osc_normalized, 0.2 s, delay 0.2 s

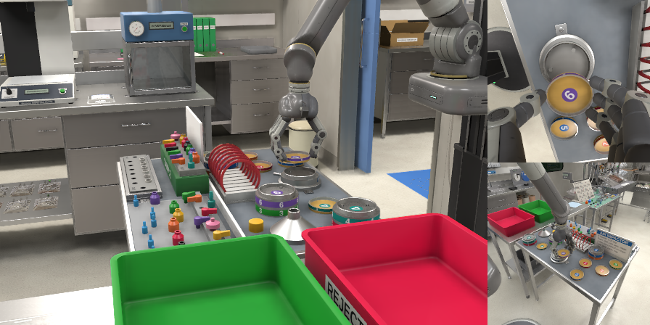R 542 14 88, 3 0 -100, 99 -13 3, 79, tips 0 -50 176, 30 42 178, 0 52 178, -30 42 178. Base. Camera 962 1497 539, -17 -94 -30, -98 18 -1

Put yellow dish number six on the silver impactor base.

[0.001, 0.050, -0.044, 0.000, 0.000, 0.000, 0.16, 0.000, 0.000, 0.000, 0.000, 0.000, 0.000, 0.000, 0.000, 0.000, 0.000, 0.000, 0.000, 0.000, 0.000, 0.000]
